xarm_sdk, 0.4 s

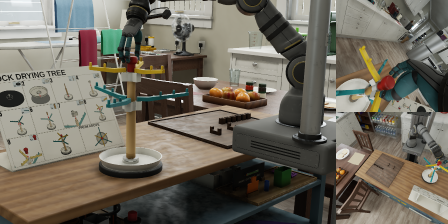R 393 387 330, 0 0 -100, -33 94 0, 46, tips 13 10 105, 18 69 106, 4 69 106. Base. Camera -714 1361 495, 68 -70 -21, -71 -70 2
arm.set_servo_cartesian([393.0, 387.4, 330.3, -179.9, 0.1, -160.5])
arm.set_gripper_position(490)
arm.move_thumb(13.0, 9.8, 104.6)
arm.move_index(18.0, 68.6, 105.7)
arm.move_middle(3.7, 69.1, 105.7)
base.move(0.0, 0.0, 0.0)

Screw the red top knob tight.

arm.set_servo_cartesian([392.8, 387.2, 330.5, -179.9, 0.0, -161.0])
arm.set_gripper_position(310)
arm.move_thumb(13.1, 17.4, 104.6)
arm.move_index(17.9, 58.7, 105.7)
arm.move_middle(3.8, 58.2, 105.8)
